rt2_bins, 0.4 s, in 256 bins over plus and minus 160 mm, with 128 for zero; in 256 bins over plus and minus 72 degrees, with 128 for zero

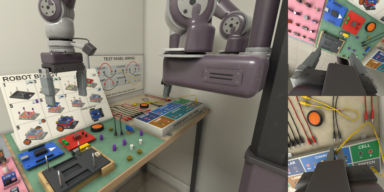R 418 -216 97, 21 -1 -98, 0 -100 2, 12. L 309 401 233, 1 0 -100, 30 -95 0, 94. Base. Camera -158 550 358, 68 -68 -27, -70 -71 1

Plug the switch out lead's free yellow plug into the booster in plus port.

0 72 116 152 129 128 118 227 128 128 128 128 128 128 0 128 128 128
